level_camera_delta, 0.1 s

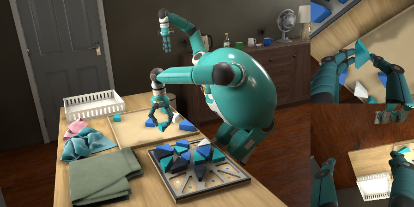R 54 267 1913, 0 100 0, 16 0 -99, 126, tips 0 -75 146, 12 74 147, -12 74 147. L -14 516 1189, -1 100 0, -96 -1 29, 30, tips 0 25 145, 12 -23 146, -12 -22 147. Base. Camera 1361, -3 33 94, 100 9 0

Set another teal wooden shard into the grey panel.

R500500500500500500500i500500500m500500500 L547500462500512500485t500492497i500507498m500508498 B500500500
